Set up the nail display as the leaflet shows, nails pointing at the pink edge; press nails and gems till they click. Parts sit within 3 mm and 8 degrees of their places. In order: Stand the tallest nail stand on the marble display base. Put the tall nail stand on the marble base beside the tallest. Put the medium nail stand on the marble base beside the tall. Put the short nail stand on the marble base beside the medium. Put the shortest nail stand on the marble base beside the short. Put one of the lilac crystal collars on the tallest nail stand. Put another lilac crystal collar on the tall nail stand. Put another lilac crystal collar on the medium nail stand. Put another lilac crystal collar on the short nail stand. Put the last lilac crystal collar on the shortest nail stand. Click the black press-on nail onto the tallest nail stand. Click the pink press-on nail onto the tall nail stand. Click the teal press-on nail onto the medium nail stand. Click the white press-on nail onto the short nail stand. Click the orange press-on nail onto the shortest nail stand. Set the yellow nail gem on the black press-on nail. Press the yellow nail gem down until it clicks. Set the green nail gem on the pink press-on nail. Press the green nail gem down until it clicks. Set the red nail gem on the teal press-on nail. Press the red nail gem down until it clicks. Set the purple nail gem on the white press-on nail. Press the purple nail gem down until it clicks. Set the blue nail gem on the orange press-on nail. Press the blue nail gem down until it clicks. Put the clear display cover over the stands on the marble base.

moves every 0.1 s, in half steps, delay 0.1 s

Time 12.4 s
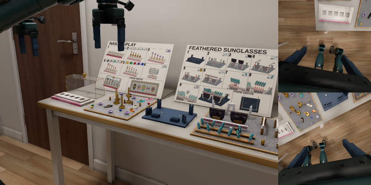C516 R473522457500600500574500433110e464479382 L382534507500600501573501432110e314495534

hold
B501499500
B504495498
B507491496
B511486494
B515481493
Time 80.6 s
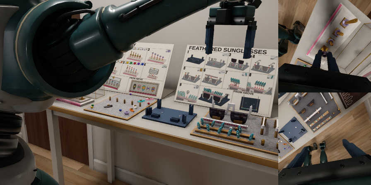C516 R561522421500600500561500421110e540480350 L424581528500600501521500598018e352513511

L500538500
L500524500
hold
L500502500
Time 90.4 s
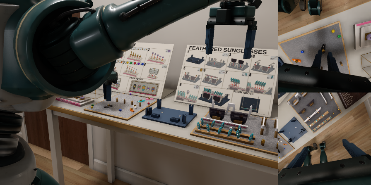C516 R561522421500600500561500421110e540479350 L465584505499600501451499587018e395515528

hold
hold
L498512501
L499524503
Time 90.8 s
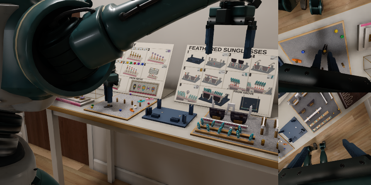C516 R561522421500600500561500421110e540479350 L466585504500600501450499587018e396515528

L500524500
L500514500
L500506500
L500504500500498500500
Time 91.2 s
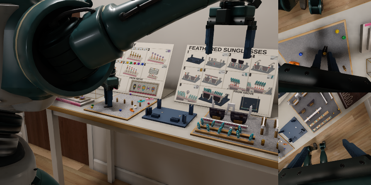C516 R561522421500600500561500421110e540479350 L466590505500600501450499587018e396517528

hold
hold
hold
L500500500500500500481
hold
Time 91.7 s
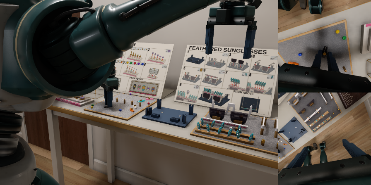C516 R561522421500600500561500421110e540479350 L466590505500600501450499586018e396517528

hold
hold
L497488502
L490470507500498500500
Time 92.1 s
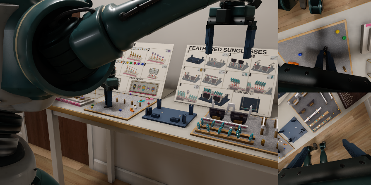C516 R561522421500600500561500421110e540479350 L466590505500600501450499586009e396517528

L470452520500494500500
L444446534500490500500
L423444547500486500500
L414450551499482503500
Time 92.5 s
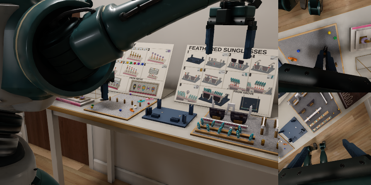C516 R561522421500600500561500421110e540479350 L459581509500600501446499584009e387514527

L412456555499482503500
L410460556501482502500
L407464558500482500500
L404468557498482501500
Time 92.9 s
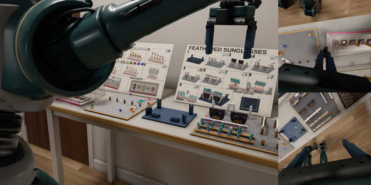C516 R561522421500600500561500421110e540479350 L440571520499600501436499576009e365512520

L405474556499482503500
L407478558501480502500
Re500500500 L405484559501480502500e444512450
L405492559498482501500e453518454
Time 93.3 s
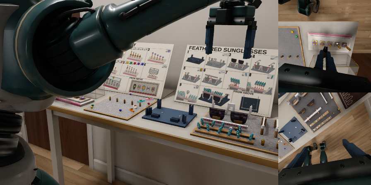C516 R561522421500600500561500421110e540479350 L420565532499600500425500567009e349512508

L422506548500484500500e468510466
L445520533501488502500
L470522520
L487512509
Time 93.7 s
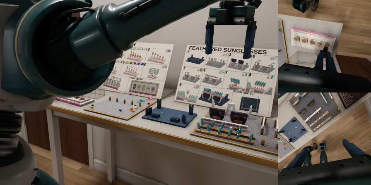C516 R561522421500600500561500421110e540479350 L403566542499600499418500558009e341514501

hold
hold
L502500499
hold
L502502499
